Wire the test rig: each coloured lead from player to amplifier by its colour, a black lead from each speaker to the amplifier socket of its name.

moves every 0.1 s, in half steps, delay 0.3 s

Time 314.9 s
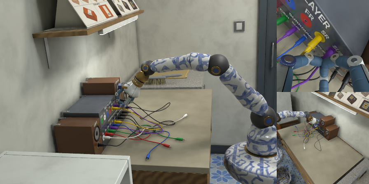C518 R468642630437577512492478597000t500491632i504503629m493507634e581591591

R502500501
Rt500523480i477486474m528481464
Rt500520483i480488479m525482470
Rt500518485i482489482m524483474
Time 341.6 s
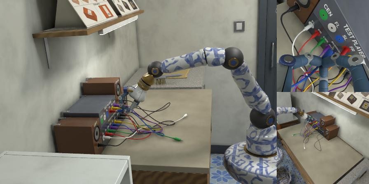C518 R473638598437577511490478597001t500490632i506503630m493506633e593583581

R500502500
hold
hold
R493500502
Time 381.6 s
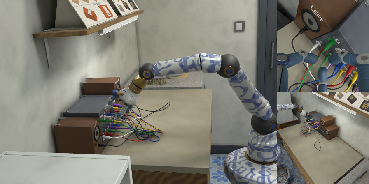C518 R466634581438577513492477597024t500480633i517510632m483510633e586586566

R470518507501502503500
R472524508
R479526506
R488522504
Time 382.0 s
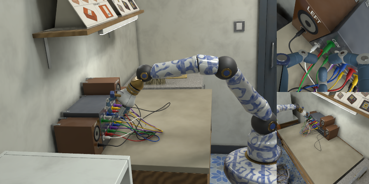C518 R463636581437577513493477597024t500480633i517510632m483510633e583588566

R495516503
R498508499
hold
hold
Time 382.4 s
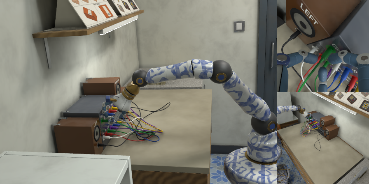C518 R458641583437576514493477597024t500480633i517510632m483510633e578592565

Rm500500499
Rt500502500i498499501m503498500
Rt500505500i496497500m504497500
Rm504498500
Rt500504500i495497500m505498500
Rt500504500i496497500m505498500
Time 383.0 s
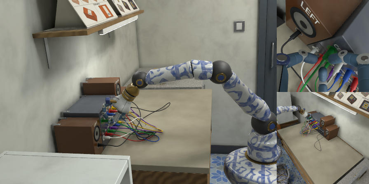C518 R458642582437576514493477597023t500480633i517510632m483510632e578592565

Rt500504500i500501500m504498500
Rt500504500i501500500m504497500
Rt500505500i501501499m504497500
Rt500505500m500499500
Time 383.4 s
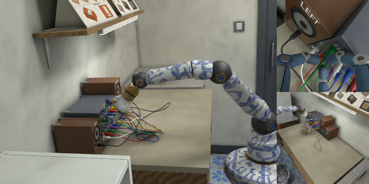C518 R458642583437576514493477597012t500486633i513507633m489507633e578592565

Rt500501500i499500500m501499500
Rt500502498i496498498m504497497
Rt500503497i494496497m506496496
Ri495497498
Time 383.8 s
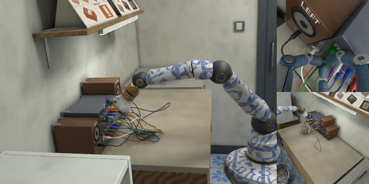C518 R458642582437576514493477597007t500491633i514508632m491506633e578592565

Rt500503498
Rt500503498
Rm506496497
Rt500504498
hold
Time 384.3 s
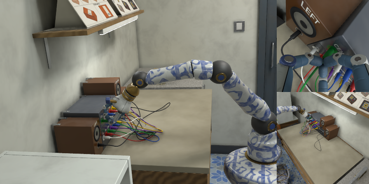C518 R458642582437576514493477597002t500491633i508505630m492505633e578592565

Ri499499499m506496496
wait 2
R497500501
R495500503
R492502504
R489502503
R486504504i499500500
R482506504t500505497i498499499m507495495
R482506504
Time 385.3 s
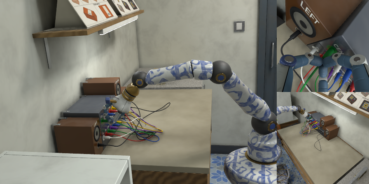C518 R458642583437576514493477597002t500491633i507504630m492505633e578592565

R480508504t500506497i497499499m509495495
Rt500507496m510494494
R482506504i496498498
R489504503t500508496m511493493
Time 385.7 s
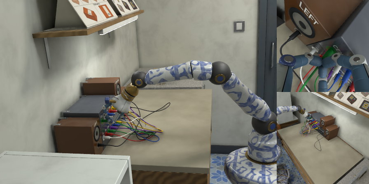C518 R457642583437577514493477597002t500490632i507504629m492505632e577593566

R497502501i495497498m512493493
R502500501t500509495i495497497m512493492
R504500499t500510494i494497496m513492491
hold
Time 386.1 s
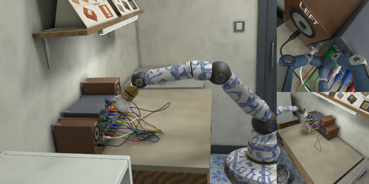C518 R457642583437576514493477597001t500491632i506503629m492505632e577593566

Rt500510493i492496494m514491489
Rt500511492i492495493m515490488
hold
R502498501i491495493m516490487
Rt500506494i496497496m510493491
Rt500496498i504502501m499500497
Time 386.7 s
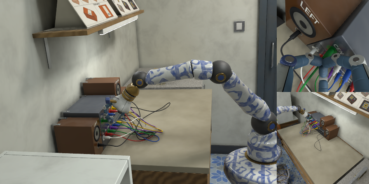C518 R458642583437576514493477597000t500492633i506504629m493505633e578592565

Rt500489500i510506503m491504500
Rt500488500i511507503m489505500
Rt500491501m490505501
R500500500t500497500
hold
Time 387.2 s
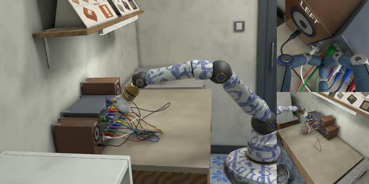C518 R458642583437576514493477597010t500485632i511506631m489507632e578592566

hold
R503500499
R507500498m499500501
R513494498
R518488497
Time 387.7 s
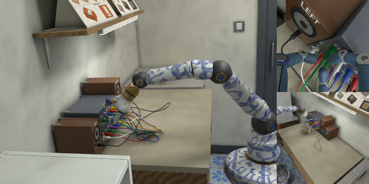C518 R458642582437576514493477597025t500480632i517510632m482510632e578592565

R525478496m501500500
R527472494
R525468494
R520472496
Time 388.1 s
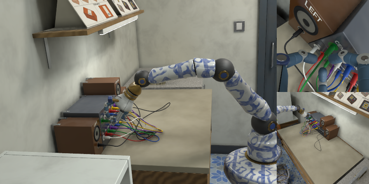C518 R461641582437576514493477597025t500480632i517510632m481510633e581590565

R511484497
R504494499
hold
hold
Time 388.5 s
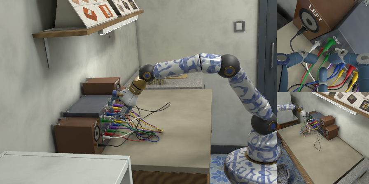C518 R466635581437576514493477597025t500480632i518510632m482510633e586586565

R491504501
R480510504501502498500
R471514505
R470518507499502497500
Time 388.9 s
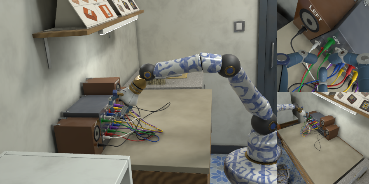C518 R466634581437576514493477597025t500480632i518510632m482510633e587586565

R472522508
R479526506
R489520503
R495514503
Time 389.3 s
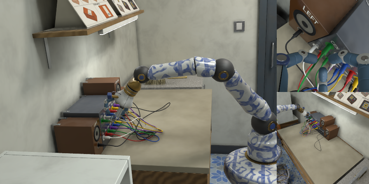C518 R460638582439578515495477597025t500480632i518510632m482510633e581590565

hold
hold
R500500500m500499500
hold
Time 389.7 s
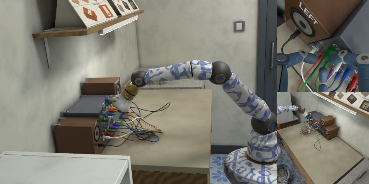C518 R458642583439577515494477597024t500480632i518510632m483510633e577592565

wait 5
Rt500505500i496497500m505498500
hold
hold
Rt500504500i496498500m505497500
Rt500504500i496498500m504497500
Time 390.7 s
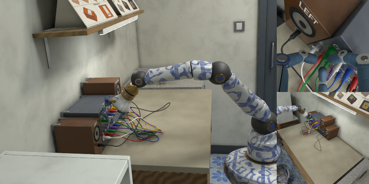C518 R458642583438577515494477597020t500482632i516509633m484509633e577592565

Ri496498500m504497500
R500500500t500504500i496498500m505497500
Rt500504500i500501500m505498500
Rt500504500m505497499
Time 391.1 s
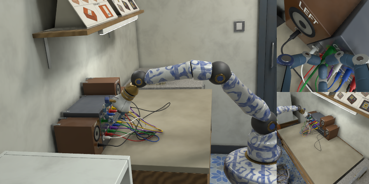C518 R458642583438577515494477597009t500487632i512507633m490506633e577592565

R498502499t500501499i497499498m503498498
Rt500503497i493496496m506496495
Rt500504497i492495496m507496495
Rm507496495
hold
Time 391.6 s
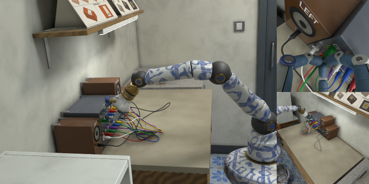C518 R458642583438577515494477597005t500490633i511507633m492505634e577592565

hold
Rt500507496i494497496m510494493
Rt500508495i493496495m511493491
Rm512493491
Rt500509494i492496494m513492490
Ri491495493m513492489
Rt500510493m514491488
Ri490495492m515491488
R497500503t500511492i490494491m515490487
R494500504i489494491m516490486
R490502505t500512491i488494490
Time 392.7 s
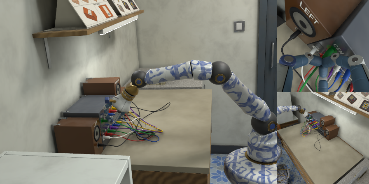C518 R458642583438577515494477597001t500490633i505503630m492505633e577592565

R486504504i488493490m517489485
R482506504t500513490i487493489m518489484
R479506506
R477508507t500514490i487493489m520489483
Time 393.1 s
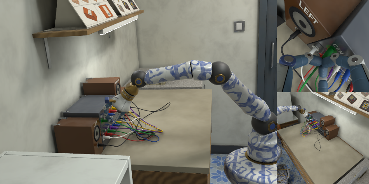C518 R458642583439578514494477597000t500490633i505503630m492505633e577593566

R475508506
R475508506t500515489i486493488m521489482
R477508507
R485506506t500516488i485492487m522488480
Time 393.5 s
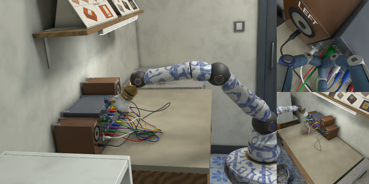C518 R457642583439578514494477597000t500490632i504502629m492504633e576594566

R495502503
R499500502t500517487i484491486m523488479
R504500501t500518487i484491485m523487478
Rt500518486i483491484m524487477
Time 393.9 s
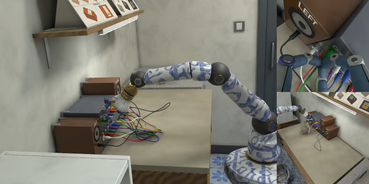C518 R457642583439578514494477597000t500490632i504502629m492504633e576594566

Rt500518485i482490483m524486476
Rt500518485
hold
Rm524486476
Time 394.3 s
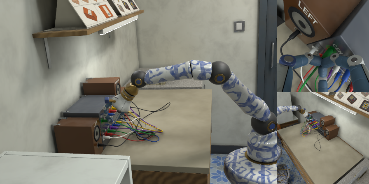C518 R458642583438577515494477597000t500490633i505502630m492505633e577592566

Rt500512489i489494489m517490483
Rt500500496i502501498m503498494
Rt500491499i511507502m492505498
Rt500489500i512508503m489506499
Rt500489502m488506501
Rt500496501i506504502m493504502
Rm496502501
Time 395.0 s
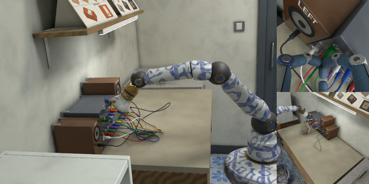C518 R458642583438577515494477597008t500486631i509505630m490506631e577593566

hold
R504498499m498501501
R507498498m499501501
R513494498
R520488498m500500501
